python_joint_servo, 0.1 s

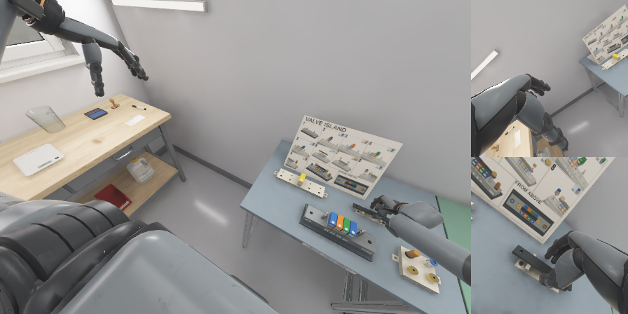R joints 53 53 -89 64 47 -22 59, 692 -345 39, 0 0 -100, 100 -2 0, 32, tips 17 23 124, 26 71 125, 6 71 125, -13 40 66. L joints -40 75 85 120 101 -98 11, 330 509 553, 0 0 -100, -100 0 0, 96, tips 17 13 122, 29 -106 123, 6 -107 125, -18 -107 121. Torso joints 816. Base. Camera 119 41 721, 58 35 -73, 51 -86 0
right.servo_j([0.929, 0.919, -1.546, 1.111, 0.825, -0.380, 1.030])
right.gripper.move(0.032)
right.move_thumb(0.017, 0.023, 0.124)
right.move_index(0.026, 0.071, 0.125)
right.move_middle(0.006, 0.071, 0.125)
right.move_ring(-0.013, 0.040, 0.066)
left.servo_j([-0.692, 1.317, 1.481, 2.099, 1.761, -1.706, 0.192])
left.gripper.move(0.096)
left.move_thumb(0.017, 0.013, 0.122)
left.move_index(0.029, -0.106, 0.123)
left.move_middle(0.006, -0.107, 0.125)
left.move_ring(-0.018, -0.107, 0.121)
torso.move(0.816)
base.move(0.000, 0.000, 0.000)

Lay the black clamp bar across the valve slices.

right.servo_j([0.918, 0.896, -1.545, 1.076, 0.822, -0.364, 1.026])
right.gripper.move(0.023)
right.move_thumb(0.017, 0.028, 0.124)
right.move_index(0.025, 0.066, 0.125)
right.move_middle(0.006, 0.066, 0.125)
right.move_ring(-0.013, 0.040, 0.067)
